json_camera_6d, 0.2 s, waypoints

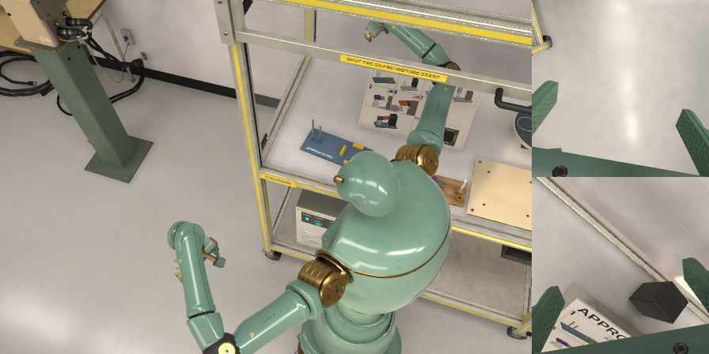R 429 -553 1709, 23 -7 97, 74 -63 -22, 110. L -185 263 1332, 7 54 84, -64 67 -38, 110. Base. Camera 1539, -7 -54 -84
{"right": {"position": [0.429, -0.553, 1.709], "rotation": [-0.630, -0.772, 0.090, 0.742, -0.632, -0.224], "gripper": 0.110}, "left": {"position": [-0.185, 0.263, 1.332], "rotation": [0.768, 0.511, -0.387, -0.637, 0.673, -0.376], "gripper": 0.110}, "base": [0.000, 0.000, 0.000]}

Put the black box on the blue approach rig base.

{"right": {"position": [0.433, -0.558, 1.710], "rotation": [-0.604, -0.794, 0.072, 0.760, -0.601, -0.246], "gripper": 0.110}, "left": {"position": [-0.186, 0.263, 1.332], "rotation": [0.768, 0.511, -0.387, -0.637, 0.673, -0.376], "gripper": 0.110}, "base": [0.000, 0.000, 0.001]}
